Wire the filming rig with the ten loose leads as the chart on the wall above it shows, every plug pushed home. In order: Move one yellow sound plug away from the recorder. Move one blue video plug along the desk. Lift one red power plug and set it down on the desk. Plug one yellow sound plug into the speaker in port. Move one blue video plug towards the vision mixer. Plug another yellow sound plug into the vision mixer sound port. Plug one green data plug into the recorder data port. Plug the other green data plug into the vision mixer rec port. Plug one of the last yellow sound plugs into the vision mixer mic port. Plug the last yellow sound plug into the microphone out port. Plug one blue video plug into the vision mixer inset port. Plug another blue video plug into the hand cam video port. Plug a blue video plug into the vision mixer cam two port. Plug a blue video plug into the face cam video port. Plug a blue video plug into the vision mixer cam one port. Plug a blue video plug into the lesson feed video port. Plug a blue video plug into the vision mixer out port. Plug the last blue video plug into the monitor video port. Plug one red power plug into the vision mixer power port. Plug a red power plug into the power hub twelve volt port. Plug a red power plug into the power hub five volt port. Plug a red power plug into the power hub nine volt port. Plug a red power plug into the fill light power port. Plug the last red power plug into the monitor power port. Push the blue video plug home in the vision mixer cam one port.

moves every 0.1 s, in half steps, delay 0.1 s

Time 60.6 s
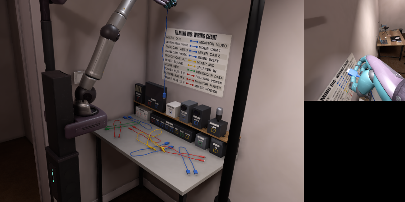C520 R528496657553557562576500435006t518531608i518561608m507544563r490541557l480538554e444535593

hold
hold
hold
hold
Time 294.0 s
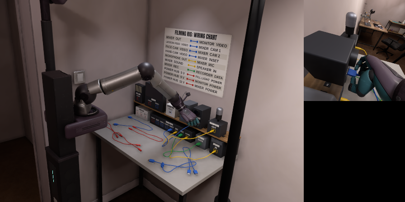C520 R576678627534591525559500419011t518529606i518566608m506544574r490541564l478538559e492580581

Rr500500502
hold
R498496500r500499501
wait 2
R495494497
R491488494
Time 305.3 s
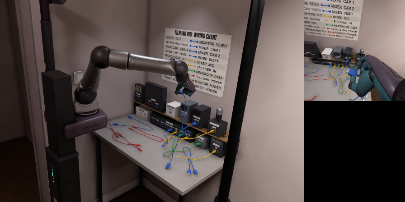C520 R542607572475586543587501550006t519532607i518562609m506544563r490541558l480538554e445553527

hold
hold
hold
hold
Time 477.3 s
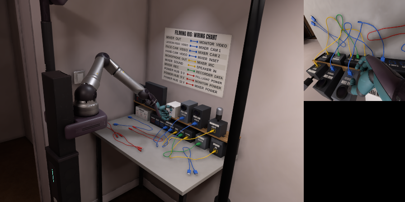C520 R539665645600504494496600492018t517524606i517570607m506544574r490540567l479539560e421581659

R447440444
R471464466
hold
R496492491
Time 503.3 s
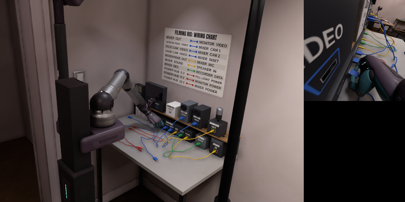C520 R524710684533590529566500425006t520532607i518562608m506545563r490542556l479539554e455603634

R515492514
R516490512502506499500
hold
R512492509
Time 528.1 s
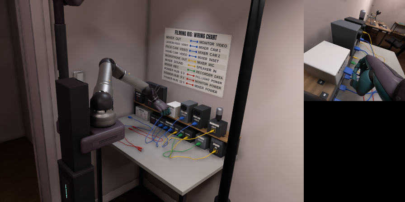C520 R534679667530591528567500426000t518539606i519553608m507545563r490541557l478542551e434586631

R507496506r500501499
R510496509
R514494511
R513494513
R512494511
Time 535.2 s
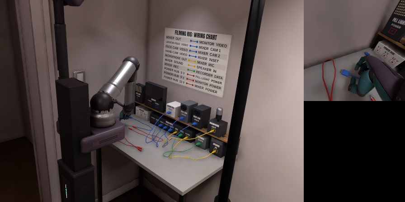C520 R446705692460591506514500599015t517526606i517568608m506543574r490540566l478540559e471580622

R460546521t500499500i500501500
R465550518
R474548513
R486538505
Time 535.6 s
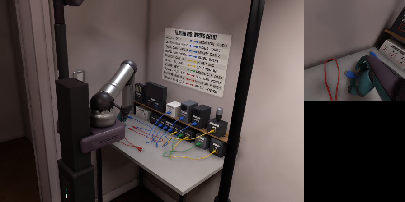C520 R441712696460591505513500599018t517524606i517570608m506543574r490540566l478540559e467586626

R494526501
R498514500
hold
R501502496
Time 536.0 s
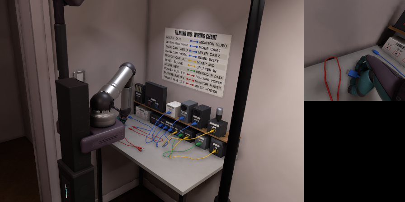C520 R440717696460591505513500599018t517524606i517570608m506543574r490540566l478540559e465591629

hold
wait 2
Rt501505500i501495500
R500500498
R500502498i500495500
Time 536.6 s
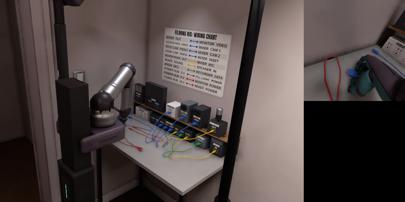C520 R440717696460591505513500599014t517526606i517568608m506543574r490540566l478540559e465591629

Rt500502500i500495500
Ri500495500
Rt500502500i501495500
Rt499503500i500497500
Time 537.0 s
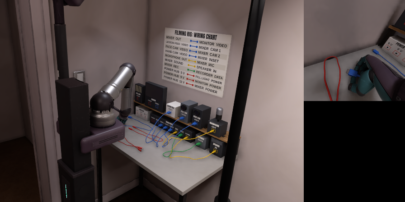C520 R440717696460591505513500599009t518529606i518562608m506543574r490540566l478540559e465591629

R499504496t501509496i502491495m500500498r500500499l501500499
Rt502520490i504482488m500500497r500500497l501500498
Rt503527483i506475481m500500497l501500497
R499502496m500500497r500500497
Rt503528482i506473481m500500497r500500497l500500498
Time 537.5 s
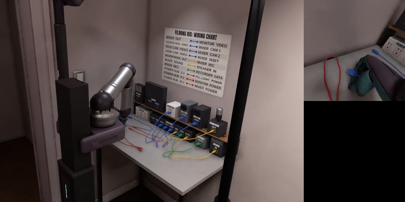C520 R440717696460591506513500599007t519531606i518561607m506543572r490540564l479540557e465592629

Rm500500497l500500498
Ri506473480m500500497r500500497l500501498
R499502498
Rm500500497r500500497l500501498
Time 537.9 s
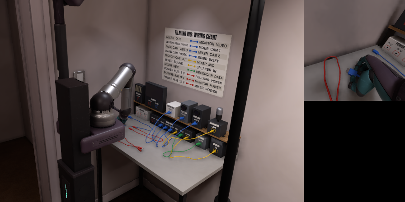C520 R440717696460591506513500599006t520532607i518562608m506544567r490540560l479540554e465591629

hold
Rm500500497r500501498l500501498
hold
Rm500501498r499501499l502497502
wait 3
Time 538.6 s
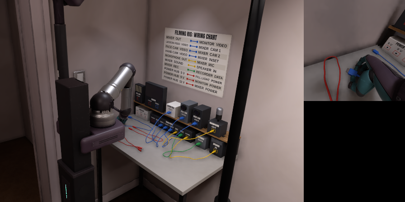C520 R440717696460591506513500599006t520532607i518562608m506544563r490541558l480538554e465592629

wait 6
R499494498
R499482498
R500456498499500504500
R503424497501502506500
R507388496500504510500
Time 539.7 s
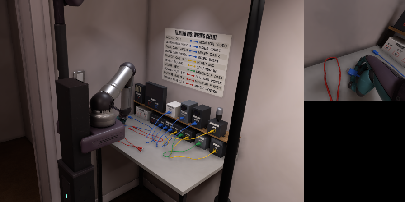C520 R440715696459591505513500599006t520532607i518562608m506545563r490541558l480538554e466590628

R509360498499506514500e569414432
R513342497498510516500e586412413
R517334496496514516500e611430397
R522326495493520511500e631454379
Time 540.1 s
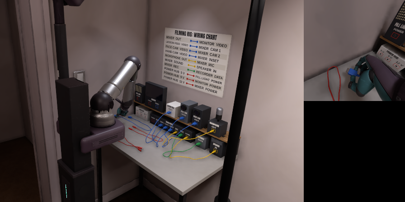C520 R441696696454588506516502599006t520532607i518562608m506545563r490541558l480538554e475577619

R526320494492526508500e626466373
R530312493488530506500e596462381
R529310490488530506500e558452394
R527310490486532507500e523440409
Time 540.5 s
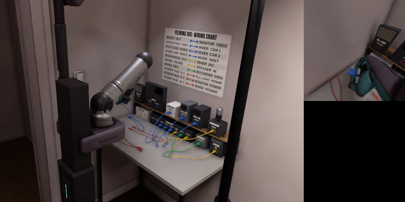C520 R445669696450586509529507596006t520532607i518562608m506545563r490541558l480538554e492569601

R523312491486534507500e498434421
R521312490483540510500e480430429
R519314490483542512500e465432438
R517322490485542513500e461438448
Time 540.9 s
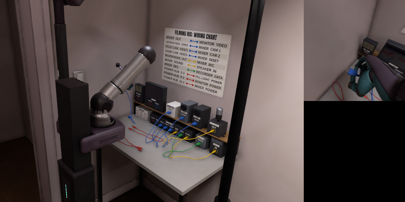C520 R449640696449585512546514588006t520532607i518562608m506545563r490541558l480538554e493558587

R514336491487538513500
R510366492489532512500
R508400494492524508500
R505438495
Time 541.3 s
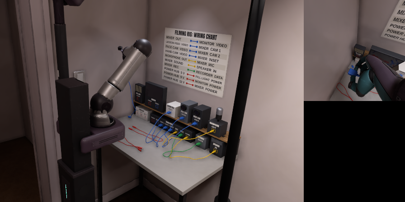C520 R452615695447583517562524574006t520532607i518562608m506545563r490541558l480538554e487549579

hold
R500486498500502502500
hold
hold
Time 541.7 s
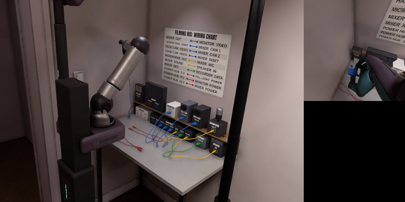C520 R453607695447582519566527570006t520532607i518562608m506545563r490541558l480538554e485547578

hold
hold
hold
hold
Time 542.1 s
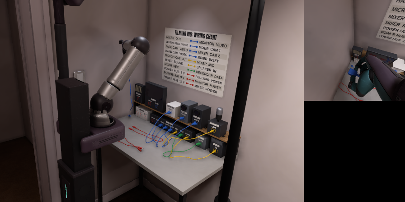C520 R452607695446582519566527570006t520532607i518562608m506545563r490541558l480538554e485547578

hold
hold
hold
hold
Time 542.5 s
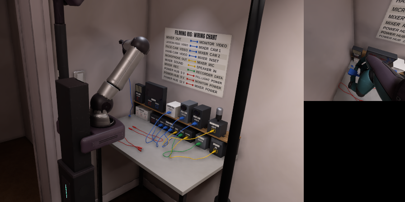C520 R452607695446582519566527570006t520532607i518562608m506545563r490541558l480538554e485547578

hold
hold
hold
hold
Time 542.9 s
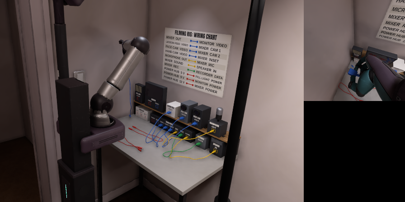C520 R452607695446582519566527570006t520532607i518562608m506545563r490541558l480538554e485547578

hold
hold
hold
hold
R499482498500506498500
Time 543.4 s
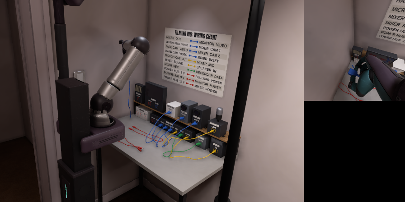C520 R452607695446582519566527570006t520532607i518562608m506545563r490541558l480538554e485547578

R498464501503514495500
R495434505505524489500e450470494
R492410508506534485500
R491398510506538485500
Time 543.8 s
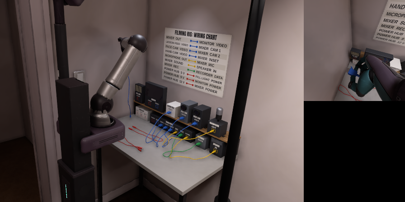C520 R452601696451584524572524565006t520532607i518562608m506545563r490541558l480538554e481544577

R489398510506536485500
R492414506505530487500
R495430505505526489500
R495444503504522491500
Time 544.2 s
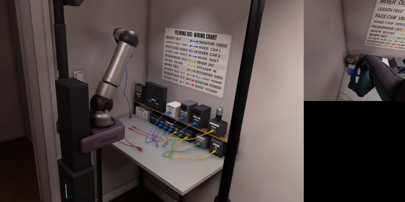C520 R451587698463586534584517551006t520532607i518562608m506545563r490541558l480538554e471539577

R495450503502518492500
R495452503502516492500
R495452503502516492500
R495452503502518492500
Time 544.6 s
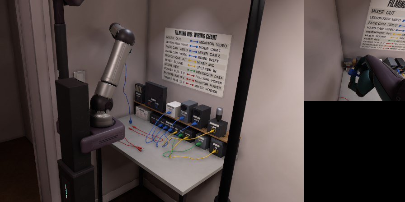C520 R451579699470587538590512542006t520532607i518562608m506545563r490541558l480538554e466538579

R495452503502518492500e484504525
R495452503502518492500
R497454503502518492500
R497454503500516492500
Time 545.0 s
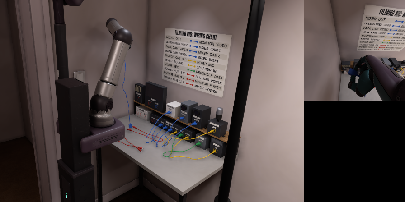C520 R451572701477588542594508534006t520532607i518562608m506545563r490541558l480538554e462538582

R495454503500516492500
R499452498500518492500
R502450492500522490500
R508446483500526490500
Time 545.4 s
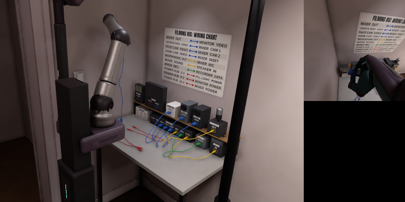C520 R451565702485589543597504525006t520532607i518562608m506545563r490541558l480538554e459540587

R514442475501532488500
R523438464499536485500
R529440453499538485500
R537452439499538485500
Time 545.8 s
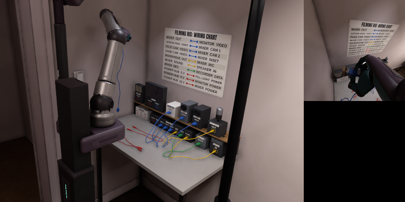C520 R454557698499589545600498508006t520532607i518562608m506545563r490541558l480538554e454540590

R546468427499536487500
R556484410498534489500e506476448
R565498398498532491500
R574508386497532493500
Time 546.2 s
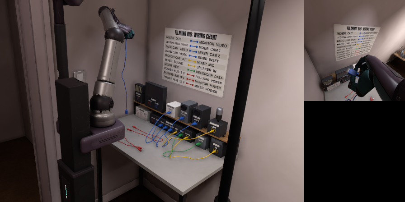C520 R461552687513589543599491489006t520532607i518562608m506545563r490541558l480538554e452538586

R581514375496532493500
R590516363496536493500
R596518352496538493500
R603520341494542490500
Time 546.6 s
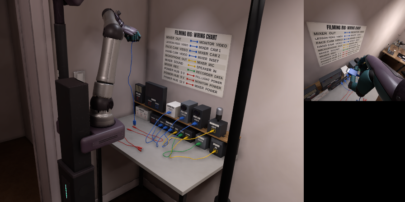C520 R475554669524589539595487472006t520532607i518562608m506545563r490541558l480538554e452532571

R606520336494542490500
R609522334494544492500
R605520340494542492500
R602520347493540494500
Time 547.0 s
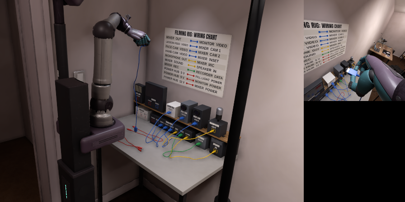C520 R491557644536589530586482452006t520532607i518562608m506545563r490541558l480538554e443529553

R595518358493538494500
R586516370493534494500
R579516381493532494500
R571518391495528495500
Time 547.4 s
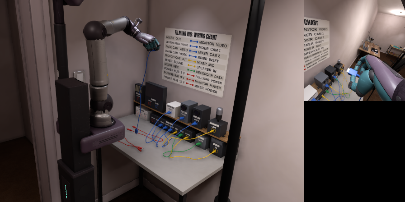C520 R506560622543588519574477437006t520532607i518562608m506545563r490541558l480538554e435529544

R564522402495526495500
R557530415495522497500
R550536427497520497500
R541544438497516497500
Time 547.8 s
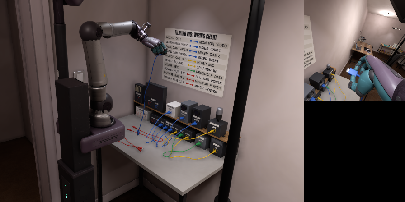C520 R516564607547587511565474428006t520532607i518562608m506545563r490541558l480538554e431529542

R535548449499514498500
R526550461498510500500
R517550473498508500500
R506556491
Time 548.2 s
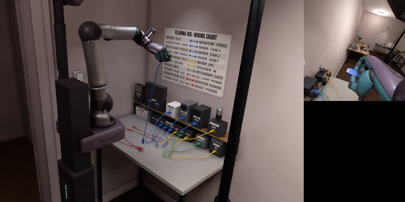C520 R522571599549587506559472424006t520532607i518562608m506545563r490541558l480538554e430529541

R493564511501502502500
R476584540505498505500
R462602565506498508500
R448622591509496512500
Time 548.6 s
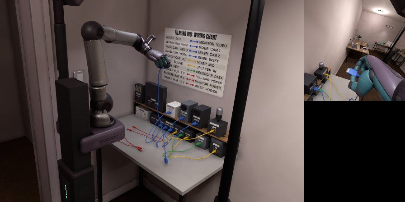C520 R520582602548588507559474423006t520532607i518562608m506545563r490541558l480538554e432529543

R438636607509496514500
R431642617511496515500
R429646621513494515500
R427648620513494515500e601528612
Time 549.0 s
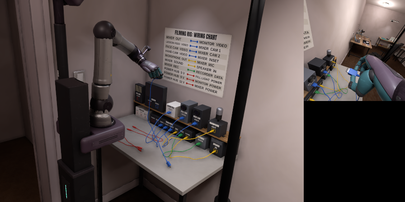C520 R511603619542590512562481424006t520532607i518562608m506545563r490541558l480538554e444529553

R427648620513494515500
R427648618513496515500
R430640613513496515500
R448604582
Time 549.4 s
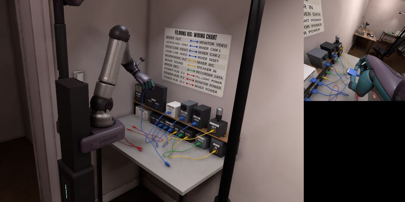C520 R500626638534592519565491424006t520532607i518562608m506545563r490541558l480538554e459534571

hold
R489522514503498503500
hold
hold
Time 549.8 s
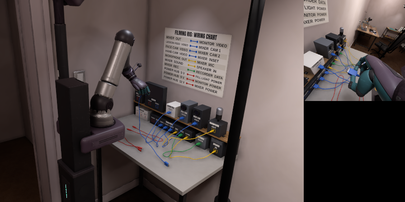C520 R495636647531593522566496425006t520532607i518562608m506545563r490541558l480538554e465540583

hold
hold
hold
R487548528505498503500
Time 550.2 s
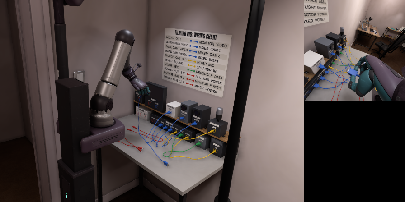C520 R495637647531593522566496425006t520532607i518562608m506545563r490541558l480538554e465540583

R478598559507496506500
R475648578508494508500e483568623
R483668582509494506500e439574638
R490678576507492504500e403584642
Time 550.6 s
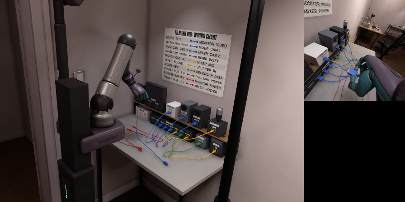C520 R492652655527593525567500426006t520532607i518562608m506545563r490541558l480538554e467545593

R497682573508492502500e400602639
R512682573508492502500e422622630
R525678576508492502500e452640618
R547666581e472650602
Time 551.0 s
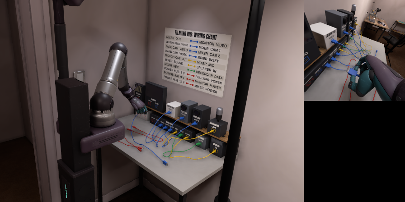C520 R492680668525592529570504429006t520532607i518562608m506545563r490541558l480538554e453560615

R563652583
R572626579504496499500
R572600568
R558566551
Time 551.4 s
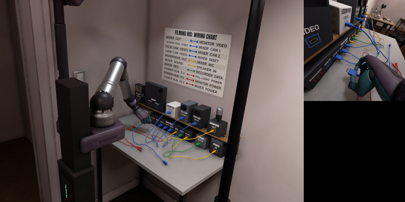C520 R501703680524592531571505430006t520532607i518562608m506545563r490541558l480538554e452583629

R542538532
R525516518
hold
R506500501500500500500
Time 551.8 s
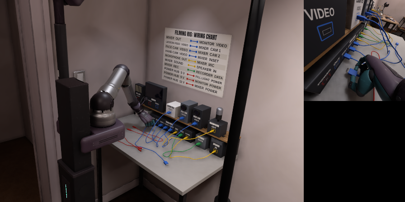C520 R507710686524592532572506431006t520532607i518562608m506545563r490541558l480538554e456595632

hold
hold
hold
R507498504502500499500
R514498511
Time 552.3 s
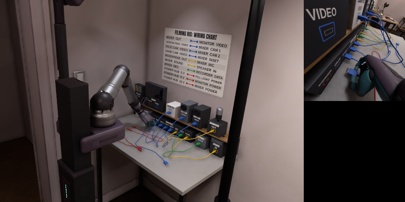C520 R507710686524592532572506431006t520532607i518562608m506545563r490541558l480538554e456596632

R526498522505500497500
R532498528505500495500
R532498528
R526498522503502495500
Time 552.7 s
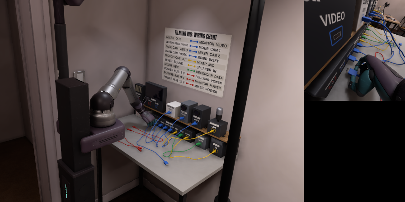C520 R511710690525591534572506431006t520532607i518562608m506545563r490541558l480538554e457598633

R517498514503504497500
R510496509503504497500
R505498503502504499500
R505496503502502499500
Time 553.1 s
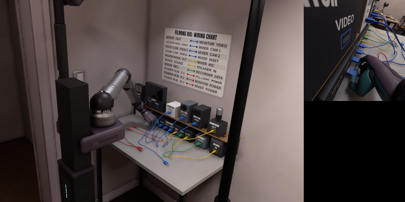C520 R514710692527590534571505430006t519532607i518562608m506545563r490541558l480538554e458602633

hold
hold
hold
R500498500505498495500
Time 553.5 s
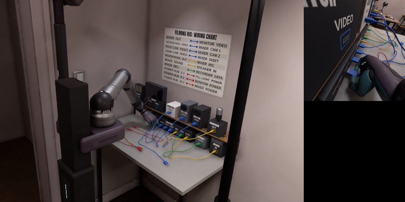C520 R514711693528590534570505429006t519532607i518562608m506545563r490541558l480538554e458602633

R497498495508498492500
R499500494508498492500
R501500494
R505500495
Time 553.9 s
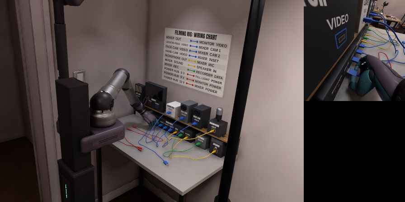C520 R514711692531587538571505430006t519532607i518562608m506545563r490541558l480538554e456602634

hold
R505496497
R505492497
R502492500
R500492502
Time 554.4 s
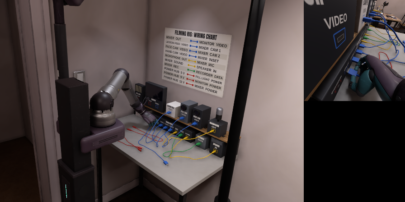C520 R514711692531587538571505430006t519532607i518562608m506545563r490541558l480538554e455602634

R497496503
R497500505
R499504504
R500504500
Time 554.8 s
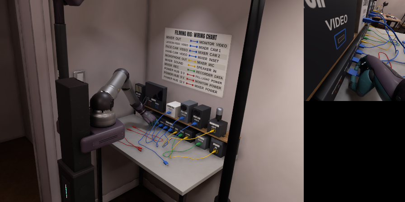C520 R514711693531587538571505430006t519532607i518562608m506545563r490541558l480538554e455602634

R503502497e509502498
R505500495
R505496497
R502494500
